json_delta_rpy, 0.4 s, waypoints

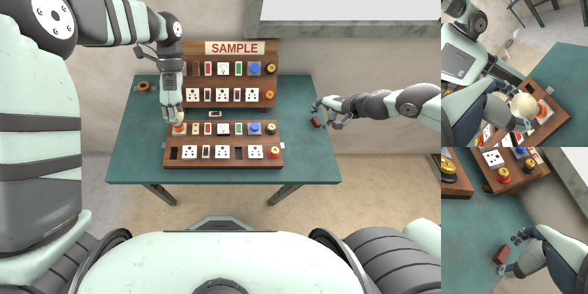R 496 -342 38, 0 0 -100, 96 29 0, 53, tips 13 6 104, 20 72 106, 5 72 105, -8 34 56. L 453 131 130, 1 0 -100, 100 2 1, 52, tips 13 -3 104, 21 -68 105, 5 -68 104, -8 -36 47. Base. Head 0 63. Camera 117 -4 570, 45 0 -89, 0 -100 0

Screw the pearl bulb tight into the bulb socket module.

{"right": {"position": {"x": -0.1, "y": 1.3, "z": -0.2}, "rotation": {"roll": -0.1, "pitch": 0.0, "yaw": 0.0}, "thumb": {"thumb_x": 0.1, "thumb_y": 0.1, "thumb_z": 0.0}, "index": {"index_x": -0.1, "index_y": -0.3, "index_z": 0.0}, "middle": {"middle_x": 0.0, "middle_y": 0.4, "middle_z": 0.2}, "ring": {"ring_x": -0.1, "ring_y": 0.0, "ring_z": -0.4}}, "left": {"position": {"x": 0.0, "y": 2.0, "z": -0.8}, "rotation": {"roll": -0.3, "pitch": 0.1, "yaw": 51.7}, "grip": 0.71, "thumb": {"thumb_x": 0.0, "thumb_y": 1.7, "thumb_z": 0.0}, "index": {"index_x": 0.0, "index_y": -3.7, "index_z": 0.0}, "middle": {"middle_x": 0.0, "middle_y": -3.3, "middle_z": 0.2}, "ring": {"ring_x": 0.0, "ring_y": 1.4, "ring_z": 0.6}}, "base": {"forward": 0.1, "left": -0.1, "turn_left": 0.0}, "head": {"pan": -0.2, "tilt": -0.1}}
